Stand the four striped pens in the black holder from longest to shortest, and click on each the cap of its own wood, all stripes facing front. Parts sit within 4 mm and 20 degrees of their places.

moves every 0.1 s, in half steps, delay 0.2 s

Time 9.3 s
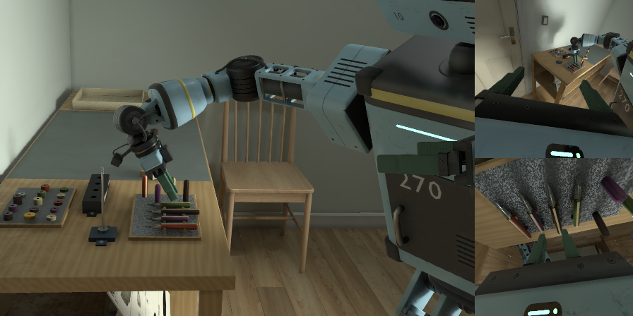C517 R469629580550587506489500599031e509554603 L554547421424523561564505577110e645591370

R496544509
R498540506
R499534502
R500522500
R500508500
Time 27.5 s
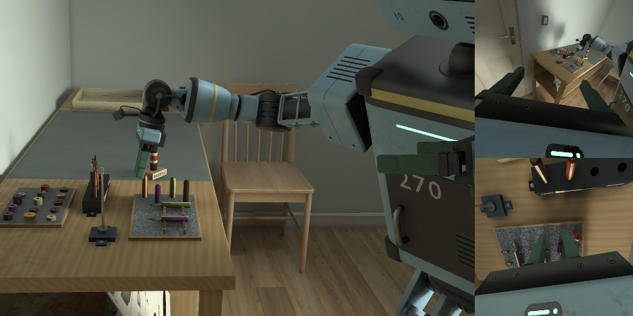C517 R447623601491599492477506597031e528577615 L554547421424523561564505577110e645591370

R539502487510504463500
R539502487510504463500
R539504489510504463500
R537504489510506463500
R539506487510506463500
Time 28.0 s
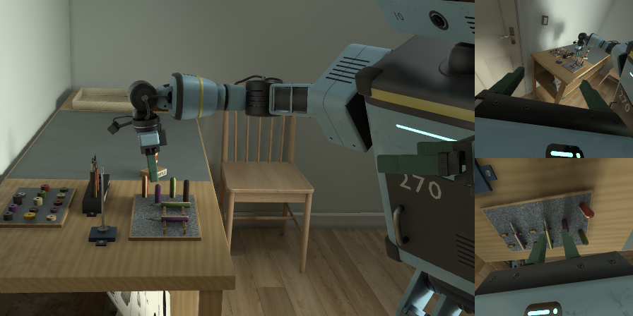C517 R456624598522598500482504598031e520567611 L554547421424523561564505577110e645591370

R539508487509504465500
R537512489508504464500
R530522490507504471500
R521530491506504479500
R511524494503502488500
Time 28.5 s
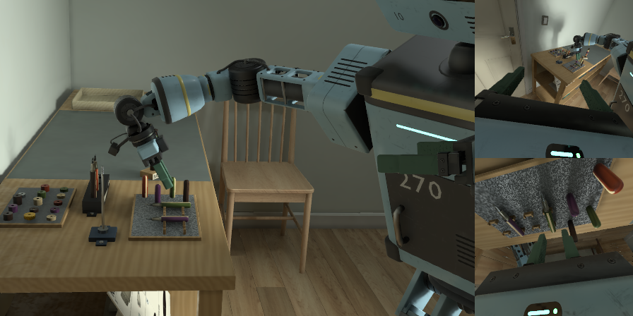C517 R466628594553584506487500599031e509554603 L554547421424523561564505577110e645591370

R503512499
hold
R500500500
hold
hold
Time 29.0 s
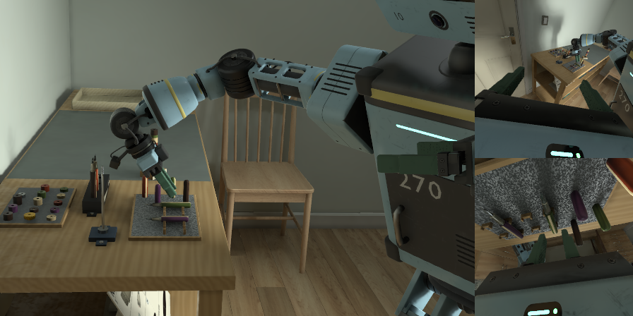C517 R467630594556582506488500599031e505552599 L554547421424523561564505577110e645591370

R500520500
R501542498
R500548500502500501500
R500540500
R500524500
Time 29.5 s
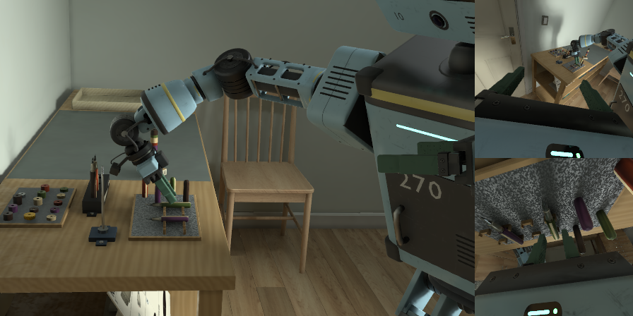C517 R467637594556582507488500599031e502552595 L554547421424523561564505577110e645591370

R500508500
hold
R500500500500500500469
hold
hold
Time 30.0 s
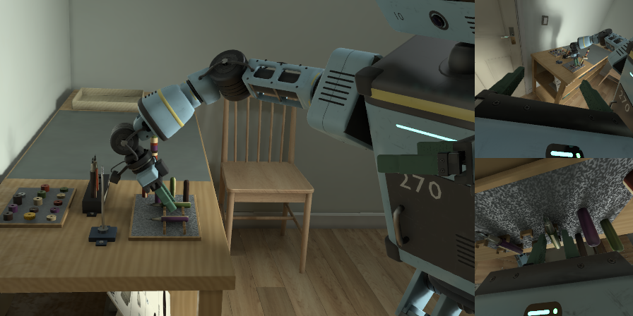C517 R467640594556583507488500599020e501553594 L554547421424523561564505577110e645591370

hold
hold
hold
R500478500
R500454500
R499442502499500502500
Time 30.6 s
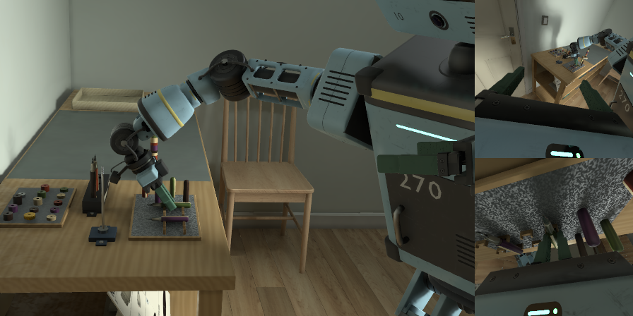C517 R467638594556583507488500599014e501552595 L554547421424523561564505577110e645591370

R496442505499500504500
R484450509499500513500
R471460514498500523500
R461470517496500531500
R456476519498500533500
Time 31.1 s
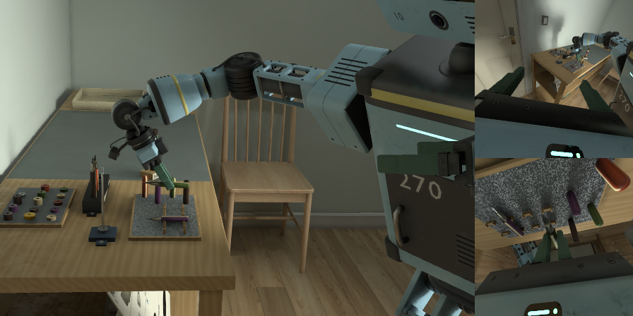C517 R463625595547588506488500599014e511556605 L554547421424523561564505577110e645591370

R453480520497500535500
R453480520496500537500
R453480520496500537500
R453482520497500535500
R453486520497500535500
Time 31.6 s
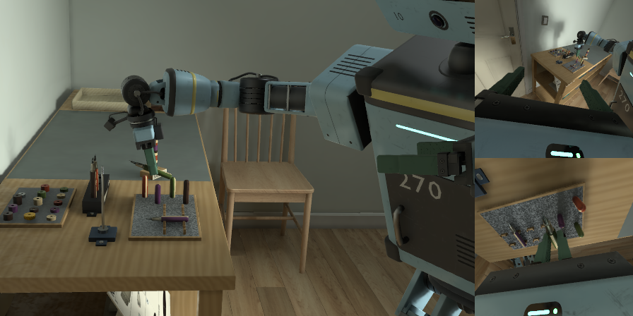C517 R451619601516599503488499599014e519569610 L554547421424523561564505577110e645591370

R452488518496500537500
R454490519494500536500
R453492520494500536500
R453496520496500537500
R453498520497502535500e521520506
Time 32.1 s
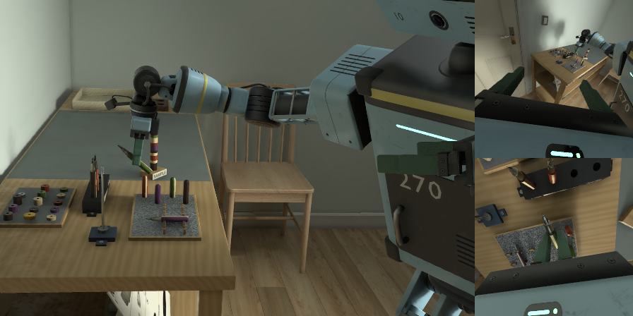C517 R439616606482598499489499599014e524576612 L554547421424523561564505577110e645591370

R453500520497502535500e520524504
R456504519496500537500e517532500
R456508519496500537500
R455510521496500537500
R455512521494500536500
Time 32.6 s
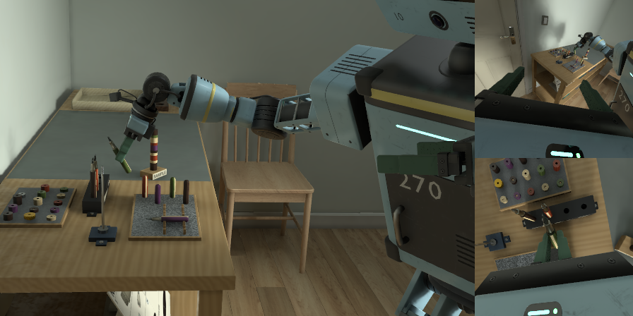C517 R425617613448585496490498599014e529584612 L554547421424523561564505577110e645591370

R456512519494502536500
R456512519496502537500
R458514520497500535500
R466522517497500529500
R476526512498502521500
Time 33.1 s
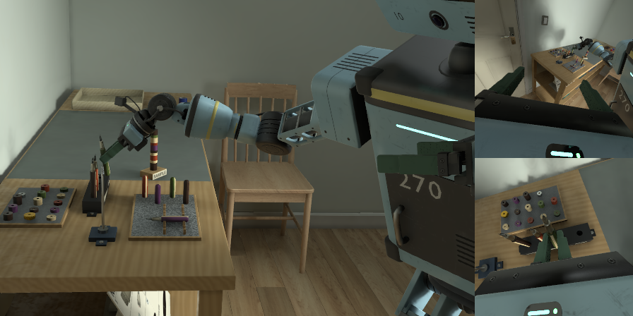C517 R413621618423564493490499600014e531593609 L554547421424523561564505577110e645591370

R487520506500502511500
R495508502499500504500
R500504500
hold
hold
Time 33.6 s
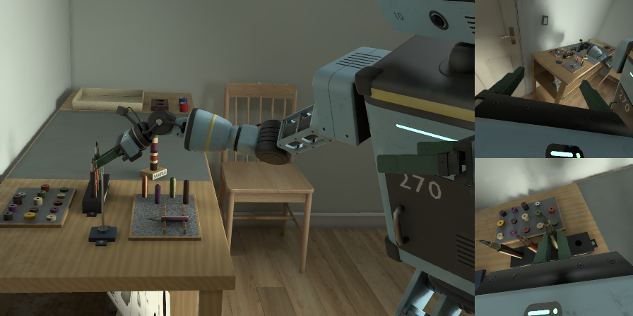C517 R411624619419558493491499600014e531597606 L554547421424523561564505577110e645591370

hold
R500508500500496500500
R500518500499494502500
R500526500499496502500
R500528500
R500530500
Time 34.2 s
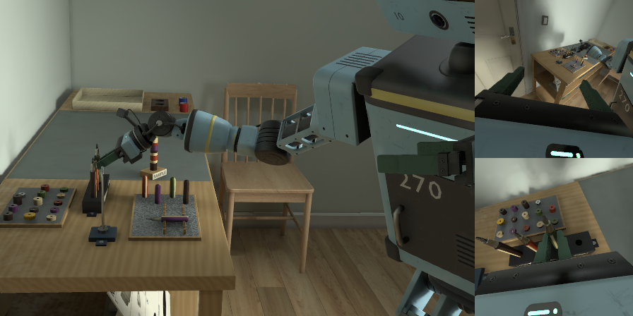C517 R411628619419557491488499599014e531598606 L554547421424523561564505577110e645591370

R500526500
R500516500
hold
R500502500
hold
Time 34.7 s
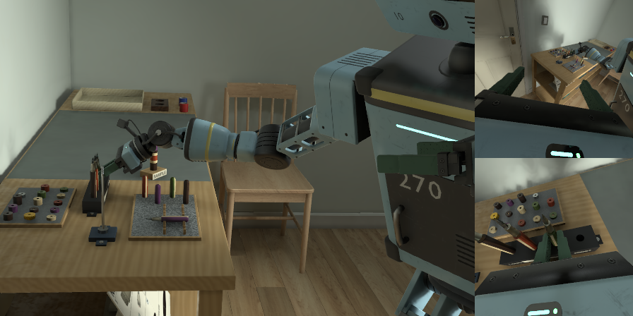C517 R411633619419557490488499599014e530599604 L554547421424523561564505577110e645591370

R500502500500500500511
hold
hold
hold
hold
hold
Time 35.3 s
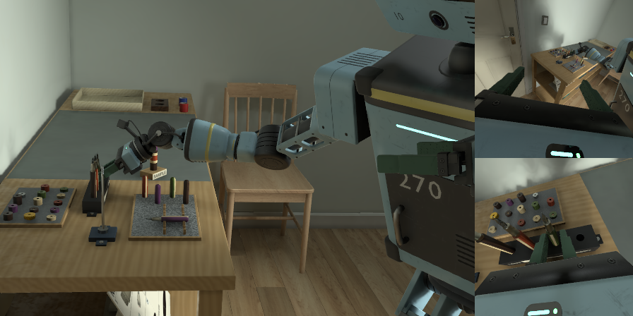C517 R411633619419557490488499599025e530599604 L554547421424523561564505577110e645591370

hold
hold
hold
hold
hold
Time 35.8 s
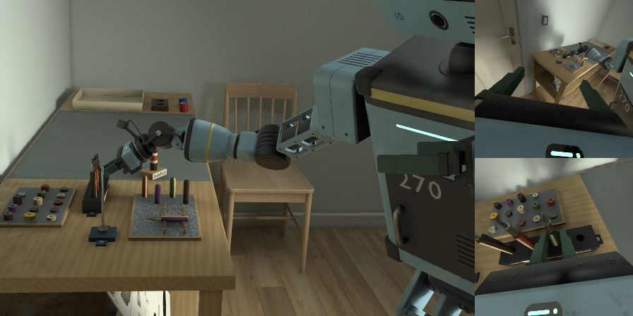C517 R411633619419557490488499599025e530599604 L554547421424523561564505577110e645591370

hold
hold
hold
hold
hold
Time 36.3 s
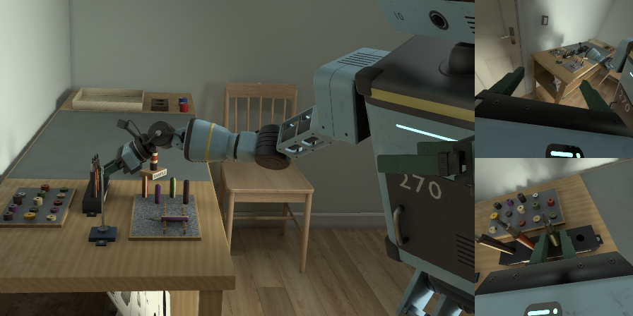C517 R411633619419557490488499599025e530599604 L554547421424523561564505577110e645591370

hold
R521482502501500498500
R541466499500498496506
R553470484502498484500
R555482468505500472500e529486524
R550492460505500465500
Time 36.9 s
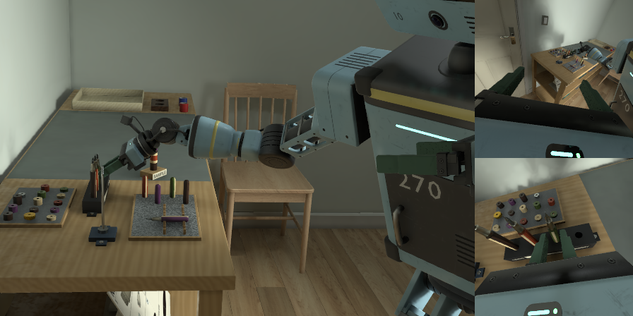C517 R417629619420560490487500599030e537598609 L554547421424523561564505577110e645591370

R547500458503500465500
R543502457504500463500
R545504455504500463500
R545502455506500464500
R545502457506500464500
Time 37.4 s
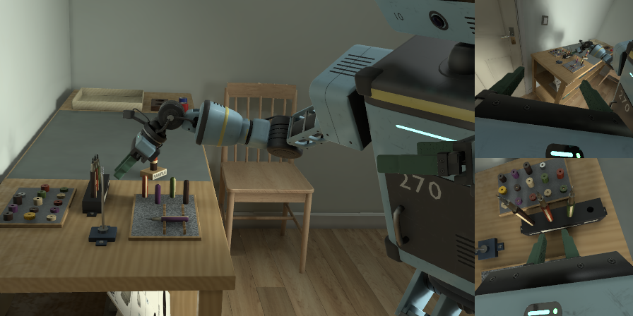C517 R430627608443582493488500599031e537591613 L554547421424523561564505577110e645591370

R545502457504498463500
R545500457504500463500
R545498455504500463500
R547498456506500464500
R547498458506500464500
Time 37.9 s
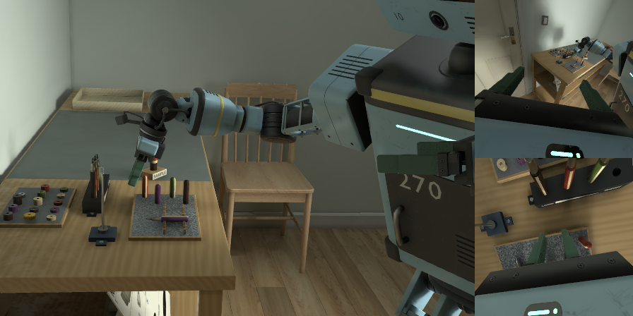C517 R443627595476597497488500599031e531583614 L554547421424523561564505577110e645591370

R546498460504500463500
R545496457504500463500
R547496458503500465500
R547494458503500465500
R547494458504500463500
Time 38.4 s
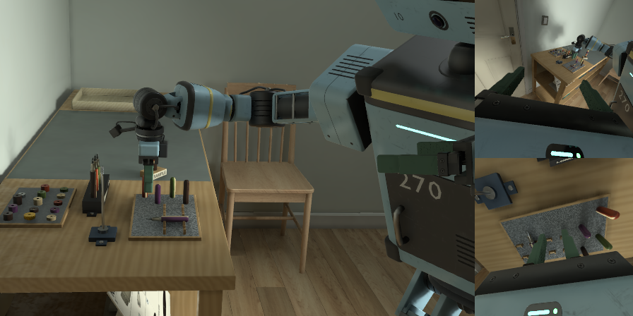C517 R456626583510600502488500599031e522573611 L554547421424523561564505577110e645591370

R545496457506500464500
R544504459505500465500
R536518469502500473500
R526530478501500481500
R513524488500500489500
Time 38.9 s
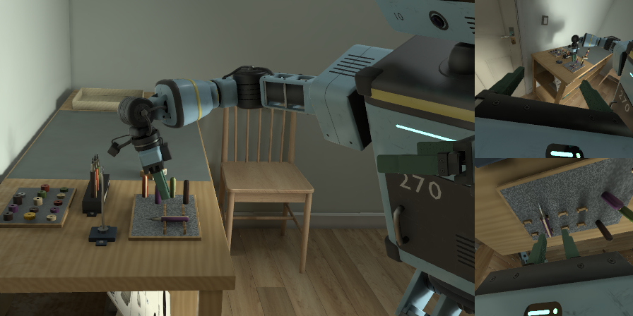C517 R466626573538592505488499599031e510555605 L554547421424523561564505577110e645591370

R501512496
hold
R500500500
hold
hold
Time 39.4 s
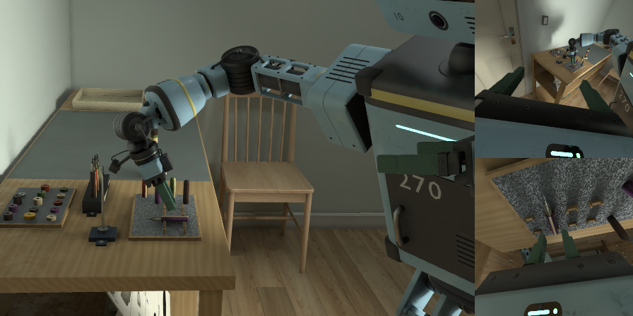C517 R468630571544590505488500599031e507550601 L554547421424523561564505577110e645591370

R500514500
R500528500
R499534502
R500532500499500502500
R500530500
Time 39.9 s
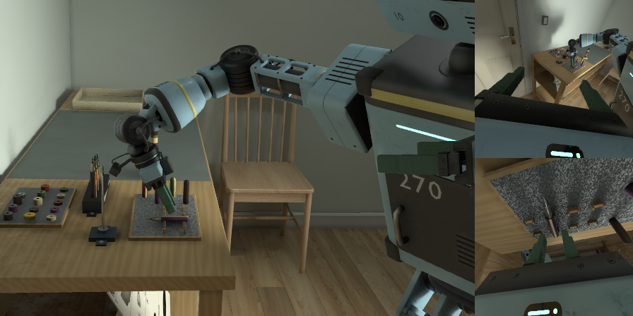C517 R469634571544590505488500599031e505549599 L554547421424523561564505577110e645591370

R500526500
R498516499
hold
hold
R502500501502500501469
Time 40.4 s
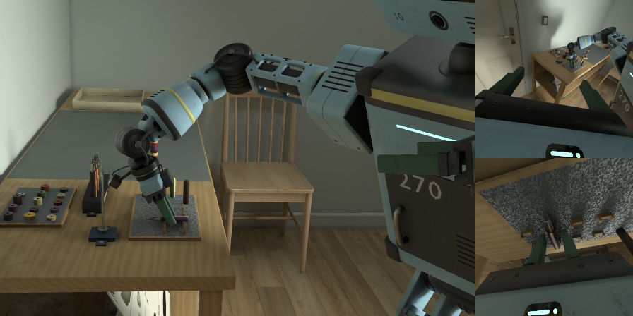C517 R468640571543590505488500599031e503548596 L554547421424523561564505577110e645591370

hold
R500500500
hold
hold
hold
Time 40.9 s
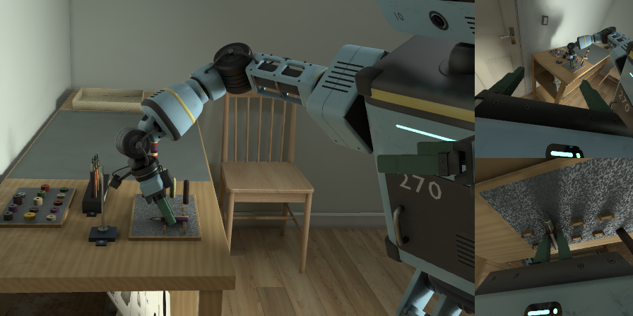C517 R469640571543590506488499599014e503548596 L554547421424523561564505577110e645591370

R499476504499500502500
R494454509498500506500
R492454516497500514500
R488466521496498520500e563610559
R482474525496498526500e563616542
R477474536498500532500
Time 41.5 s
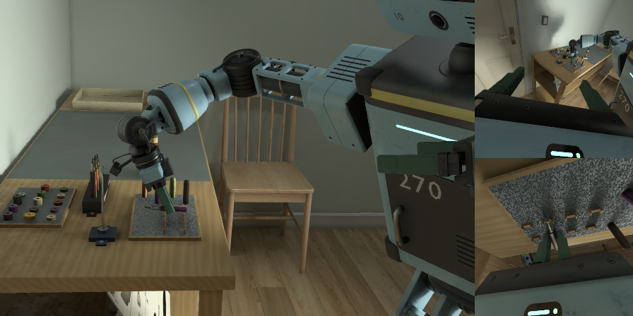C517 R467632574534594504487501599014e514562607 L554547421424523561564505577110e645591370

R477474542497502535500
R475472542496500537500
R475472542496500537500
R473472541496500537500
R473472541494500536500
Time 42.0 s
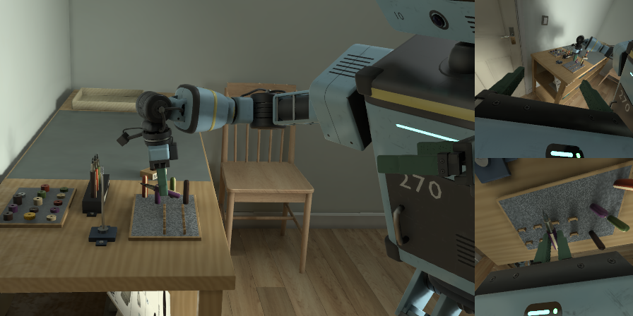C517 R461625583506600501487500599014e529581613 L554547421424523561564505577110e646591370

R471472542494500536500
R468474543495500539500
R464478544495500539500
R459480544496500537500
R456482547496500537500
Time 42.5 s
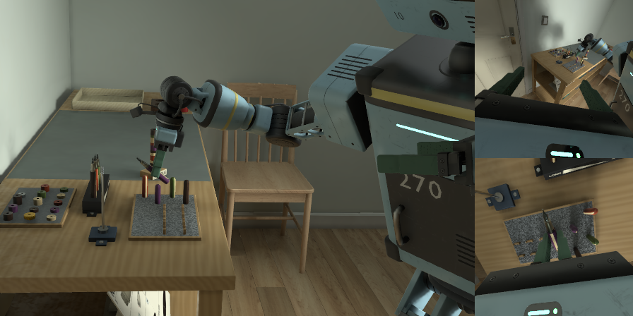C517 R452617596468595496487500599014e541590615 L554547421424523561564505577110e646591370

R451488549494500538500
R445492552494500538500
R436498554496500537500
R428506558496500537500
R420514561494500536500
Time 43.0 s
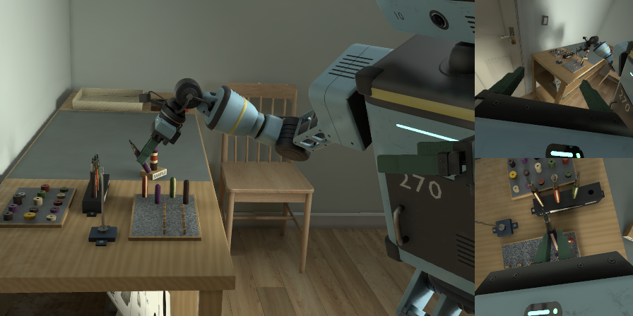C517 R438614610438578492487500599014e545597613 L554547421424523561564505577110e646591370

R416520561494500536500
R414522561497500535500
R416524560498500533500
R430526552497500529500
R451530537496502520500
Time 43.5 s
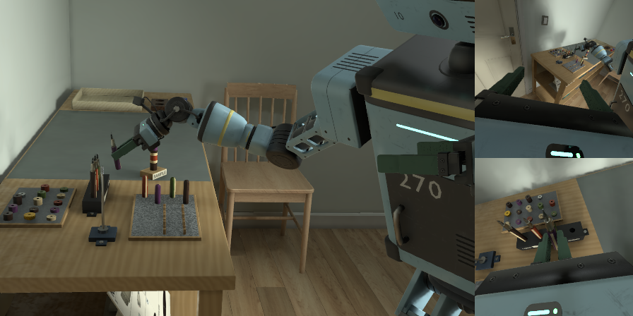C517 R419619625418556489486499599014e534599607 L554547421424523561564505577110e646591370

R473528519498502510500
R489516506500500504500
R497506501
hold
hold
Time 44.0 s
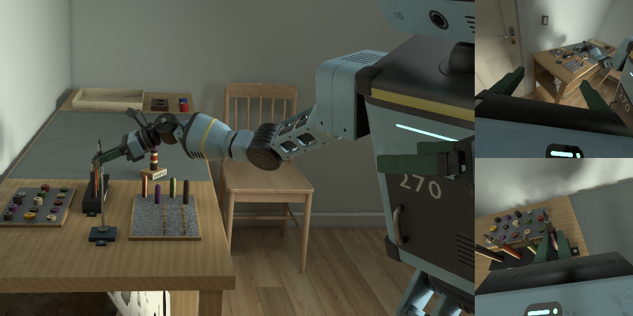C517 R410625632411545488486499599014e526598602 L554547421424523561564505577110e646591370

hold
R499512497500504500500
R499522497500506500500
R501528498
R500528500
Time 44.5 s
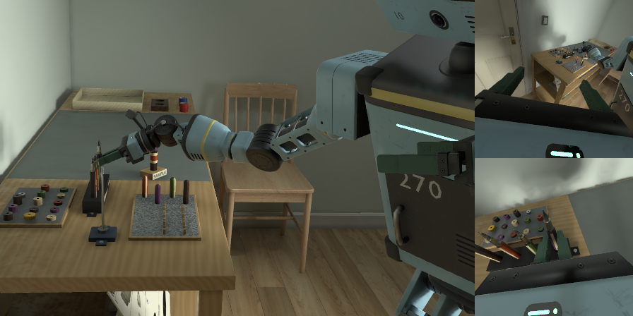C517 R409628631411545490489499599014e527600601 L554547421424523561564505577110e646591370

R500530500
R500526500
R500516500
hold
hold
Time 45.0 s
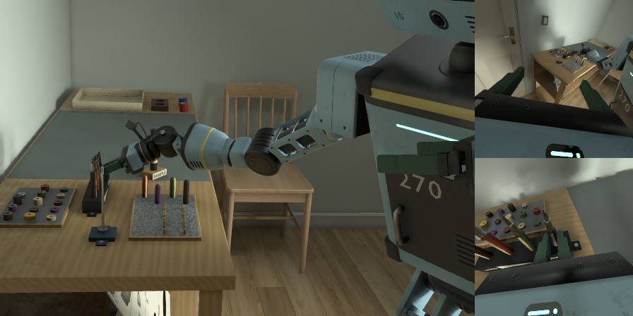C517 R409634631411545491489499599014e525601599 L554547421424523561564505577110e645591370

hold
R500504500500500500511
hold
R500502500
hold
hold
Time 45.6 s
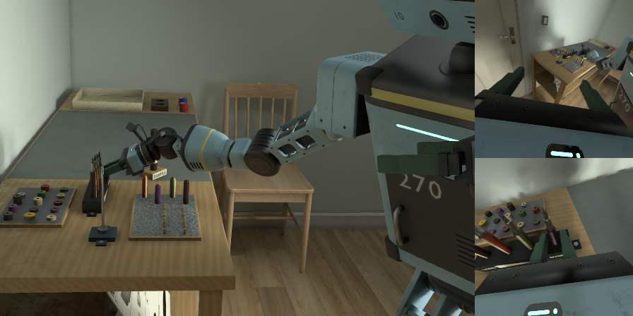C517 R409635631411545491489499599025e525601599 L554547421424523561564505577110e646591370

hold
hold
hold
hold
hold
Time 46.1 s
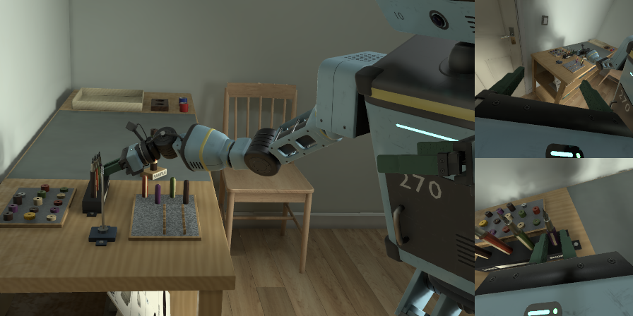C517 R410635631411545491489499599025e525601599 L554547421424523561564505577110e646591370

hold
hold
hold
hold
hold
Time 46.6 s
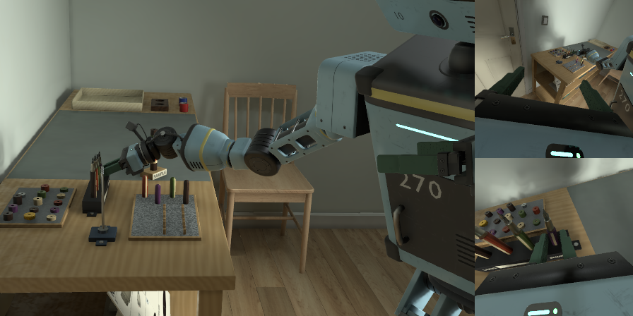C517 R410635631411545491489499599025e525601599 L554547421424523561564505577110e646591370

hold
hold
hold
hold
hold
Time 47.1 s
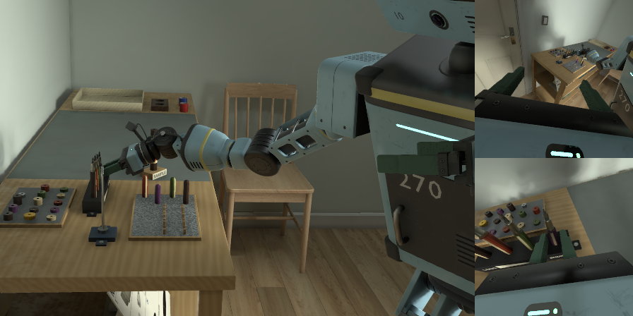C517 R410635631411545491489499599025e525601599 L554547421424523561564505577110e646591370

R521482502e526514510
R542466502499500497509e555520524
R563458493501500492500e577518534
R575458480501500487500
R583462470502498484500
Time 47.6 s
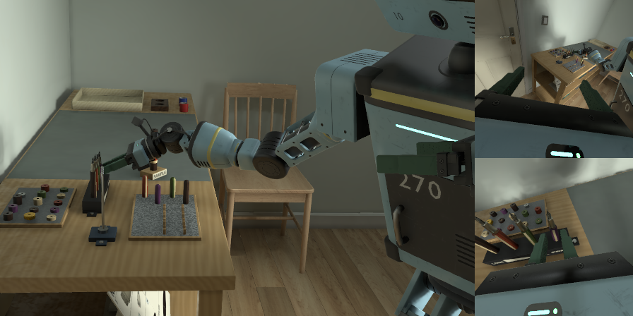C517 R418629631412547491489499599034e535604603 L554547421424523561564505577110e645591370

R589466466502498479500
R592468463502498477500
R594472462503498475500e567496520
R597478461503498475500
R597486461501498475500
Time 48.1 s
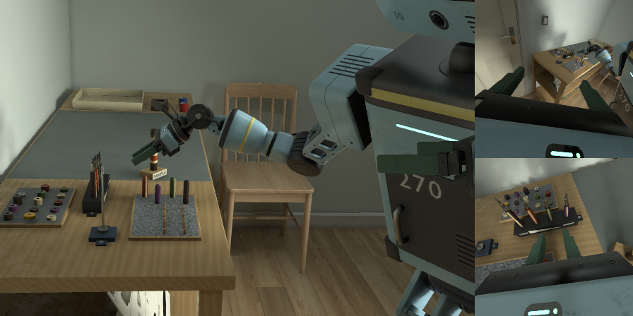C517 R441619622422563492489498599034e557604611 L554547421424523561564505577110e645591370

R600492460501498475500
R601500460501498475500
R601506460501498475500
R599512461501498475500
R575526467502498479500
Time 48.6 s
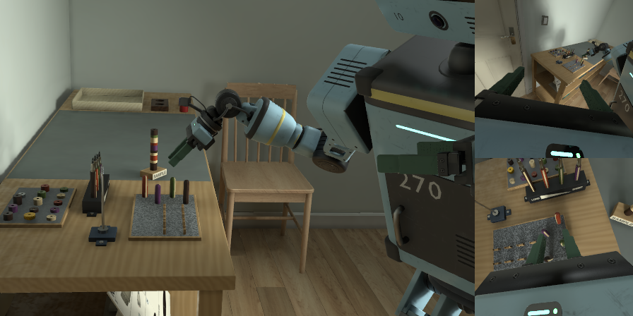C517 R471617610440580493488499599034e574601614 L554547421424523561564505577110e645591370

R544540476501498486500
R518534486
R504518495500500496500
hold
hold
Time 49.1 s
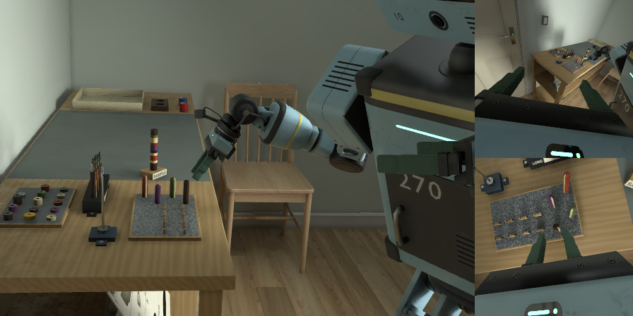C517 R480624606447585494487499599034e581601613 L554547421424523561564505577110e645591370

hold
R488516502
R479532505
R476536506499500502500
R479532505
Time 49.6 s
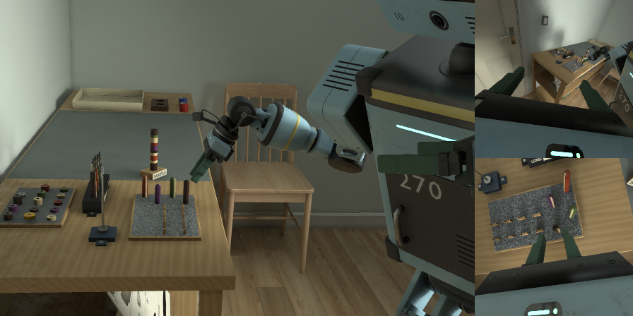C517 R477627606448585494487500599034e579602612 L554547421424523561564505577110e645591370

R480530501
R482528497
R488518497
hold
hold
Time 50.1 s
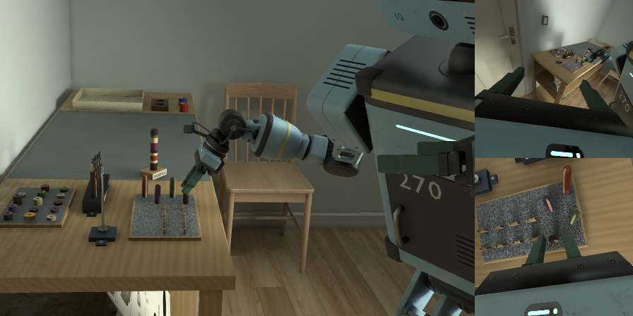C517 R472635607447585494487500599034e576604611 L554547421424523561564505577110e645591370

R502498501500500500466
hold
R500500500
hold
hold
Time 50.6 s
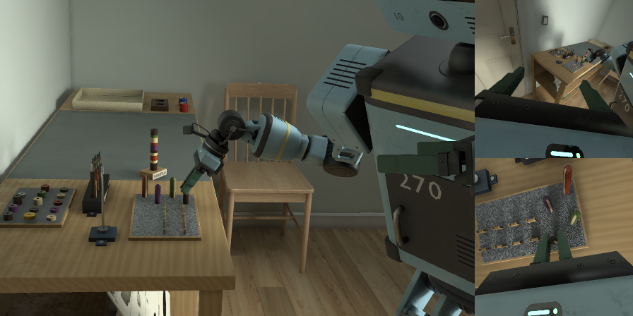C517 R472634607447585494487500599014e577604611 L554547421424523561564505577110e645591370

hold
R500478500
R498454499
R494442498500502500500e479486511
R484442496500506500500
R459444488500516500500
R433448478500528500500
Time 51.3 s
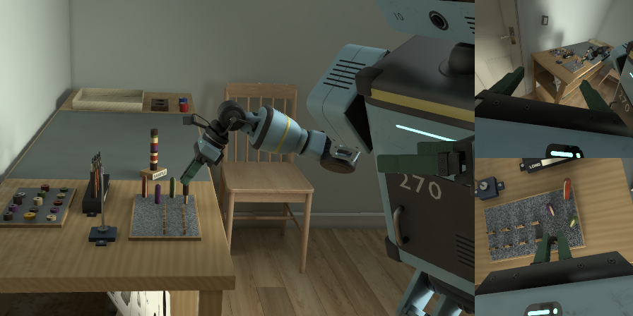C517 R472625606447585494488500599014e573602614 L554547421424523561564505577110e645591370

R418452474501534498500
R411450474500536500500
R410450473500538500500
R410450471500538500500
R411450469502538501500
